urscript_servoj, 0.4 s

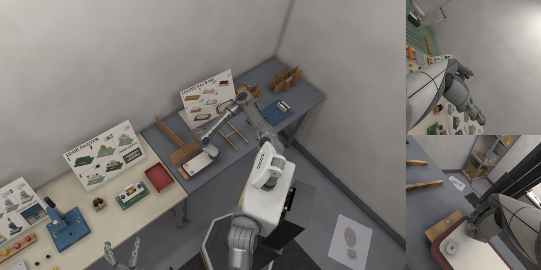R joints 51 65 -79 117 101 -83 -114, 395 -303 46, 0 0 -100, -99 13 0, 14, tips 16 34 134, 26 63 135, 7 65 136, -11 44 67. L joints -21 56 29 134 64 -17 103, 508 452 487, 56 -81 17, -82 -57 2, 104, tips 9 10 133, 25 -112 135, 7 -113 135, -11 -113 131. Torso joints 807. Base. Camera 146 596 1735, 19 -51 -84, -91 -41 4
servoj([0.8913, 1.1258, -1.3790, 2.0388, 1.7605, -1.4429, -1.9972]) # right
rq_move(221) # right
set_thumb([0.016, 0.034, 0.134]) # right
set_index([0.026, 0.063, 0.135]) # right
set_middle([0.007, 0.065, 0.136]) # right
set_ring([-0.011, 0.044, 0.067]) # right
servoj([-0.3609, 0.9801, 0.5077, 2.3403, 1.1233, -0.3048, 1.7904]) # left
rq_move(0) # left
set_thumb([0.009, 0.010, 0.133]) # left
set_index([0.025, -0.112, 0.135]) # left
set_middle([0.007, -0.113, 0.135]) # left
set_ring([-0.011, -0.113, 0.131]) # left
set_torso([0.807])
set_base([0.000, 0.000, 0.0000])

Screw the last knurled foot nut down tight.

servoj([0.7328, 1.3143, -1.2663, 2.0785, 1.8718, -0.9680, -1.4796]) # right
rq_move(254) # right
set_thumb([0.017, 0.047, 0.130]) # right
set_index([0.025, 0.058, 0.134]) # right
set_middle([0.006, 0.057, 0.133]) # right
set_ring([-0.011, 0.045, 0.062]) # right
servoj([-0.3583, 0.9796, 0.5070, 2.3399, 1.1214, -0.3072, 1.7921]) # left
set_base([0.000, 0.000, 0.0003])
